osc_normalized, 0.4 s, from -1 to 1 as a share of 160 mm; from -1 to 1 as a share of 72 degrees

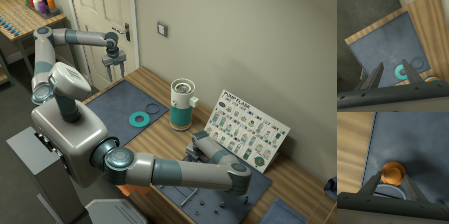R 503 -289 38, 0 -1 -100, 14 -99 0, 76. L 540 386 257, 0 0 -100, 95 -31 0, 64. Base. Camera -221 -744 1393, 50 46 -73, 69 -72 1

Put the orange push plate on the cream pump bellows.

[-0.002, -0.003, 0.001, 0.002, -0.004, 0.000, 0.21, 0.000, 0.000, 0.000, 0.000, 0.000, 0.000, 0.00, 0.000, 0.000, 0.000]
